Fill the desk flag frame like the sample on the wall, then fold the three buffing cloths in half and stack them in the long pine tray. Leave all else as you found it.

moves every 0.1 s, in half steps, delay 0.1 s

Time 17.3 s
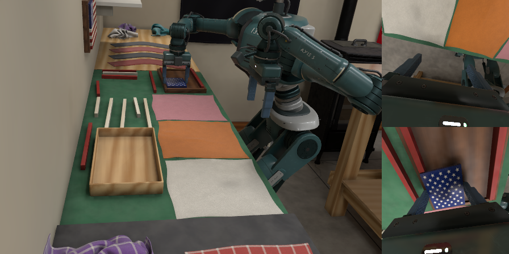C526 R495629626500600500598500519083e508577700 L554593485500600500484500599110e619572468

hold
hold
R500502500502500501512
hold
hold
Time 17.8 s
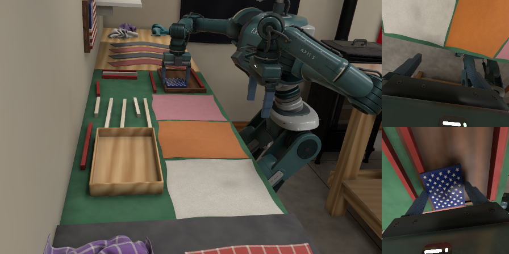C526 R495629626500600500598500519093e508577700 L554593485500600500484500599110e619572468

hold
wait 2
R500492500
R500480500
R500464500
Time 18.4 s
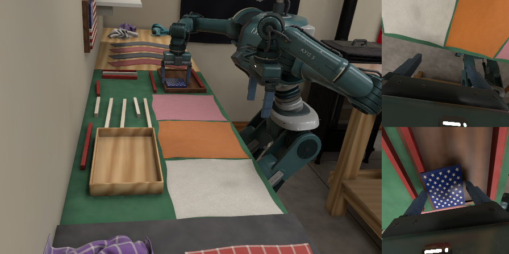C526 R495628626500600500598500519095e508577700 L554593485500600500484500599110e619572468

R497452501500498500497
R487454507501490498500
R473466512501480498500
R461484517498472499495
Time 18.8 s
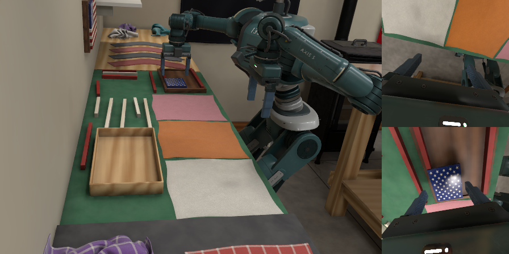C526 R493619627500600500597500524092e508574700 L554593485500600500484500599110e619572468

R453494522498468499500
R452498524500466500494
R451500523500466500500
R451500523500466500495
